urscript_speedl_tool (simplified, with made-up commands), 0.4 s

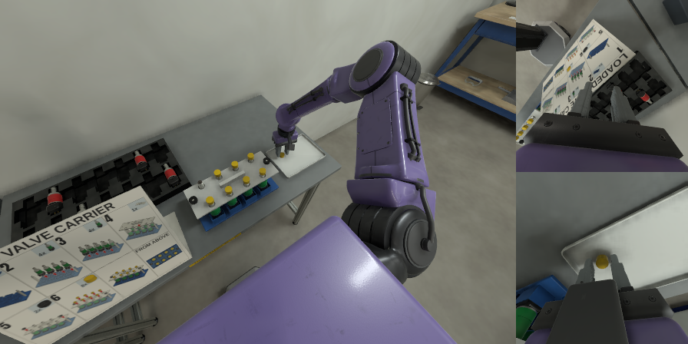R 111 639 540, 0 100 0, 95 0 31, 33. L -576 339 45, 0 100 0, -92 0 39, 36. Base. Head -33 56. Camera 668, 0 83 56, 100 0 0

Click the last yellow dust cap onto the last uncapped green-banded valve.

right: speedl(in_tool([0.001, 0.001, 0.012, 0.00, -0.01, 0.01]), a=5)
right: rq_move(255)
left: speedl(in_tool([0.000, 0.000, 0.000, 0.00, 0.00, 0.00]), a=5)
left: rq_move(157)
set_base([0.000, 0.000, 0.000])
set_head([0.00, 0.00])
